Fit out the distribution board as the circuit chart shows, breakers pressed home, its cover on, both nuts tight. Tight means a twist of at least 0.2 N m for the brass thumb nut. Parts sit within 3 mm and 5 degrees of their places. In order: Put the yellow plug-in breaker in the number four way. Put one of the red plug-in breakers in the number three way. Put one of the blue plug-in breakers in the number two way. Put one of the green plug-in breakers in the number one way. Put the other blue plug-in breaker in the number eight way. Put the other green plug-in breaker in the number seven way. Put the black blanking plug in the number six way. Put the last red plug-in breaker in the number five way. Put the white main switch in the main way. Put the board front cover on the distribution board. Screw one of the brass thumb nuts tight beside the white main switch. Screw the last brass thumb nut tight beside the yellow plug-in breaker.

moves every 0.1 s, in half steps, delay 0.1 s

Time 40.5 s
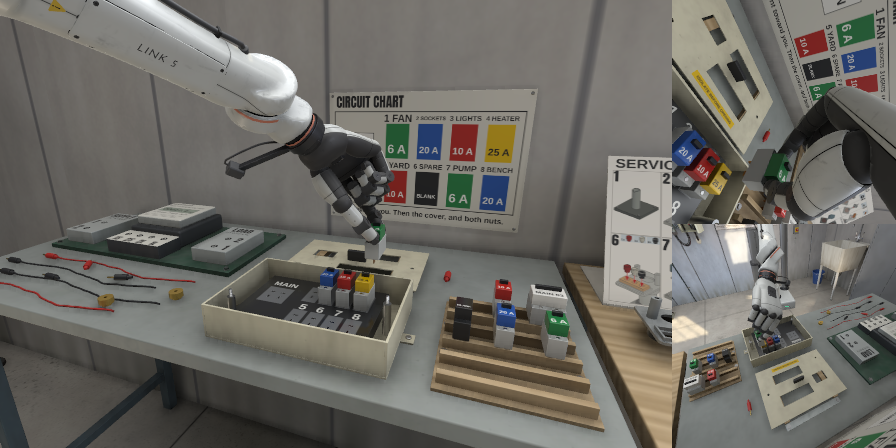C518 R512554411554583484532498595017t521540676i521591678m509564589r486561580l469559572e414472306

R396512513499500504500
R410524511
R441544507
R469560502
R490562501
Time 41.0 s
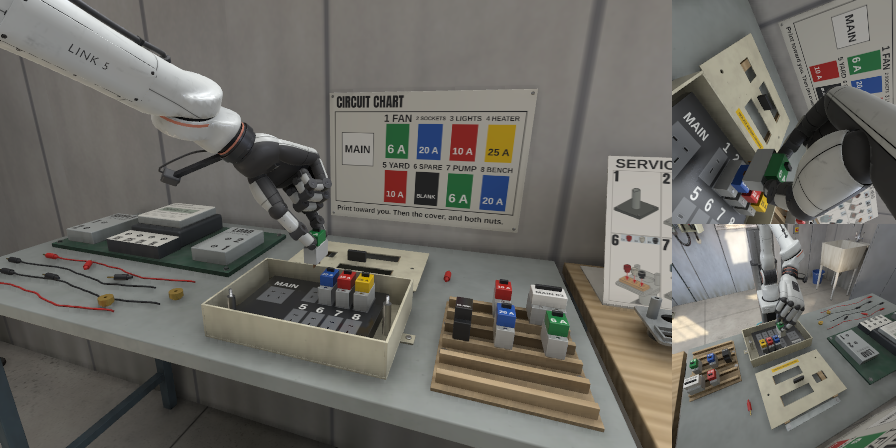C518 R487559414553583484532498595017t521540676i521591678m509564589r486561580l469559572e408471301

R498554500
R500530500
R500508498
hold
hold
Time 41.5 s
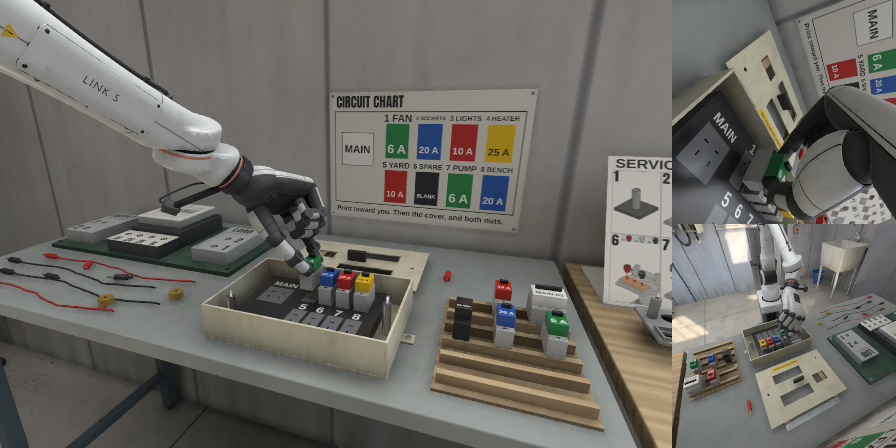C518 R486571414552583483532499595017t521540676i521591678m509564589r486561580l469559572e410472305

hold
hold
hold
R502498496
hold
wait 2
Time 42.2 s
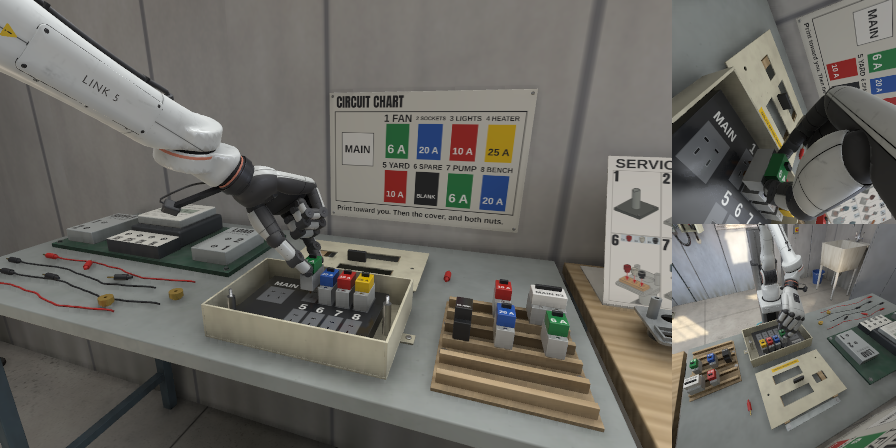C518 R486571414552584483532499595017t521540676i521591678m509564589r486561580l469559572e410472304

R498502500
R498508500498500500500
R498508498
R500504498
R502502498
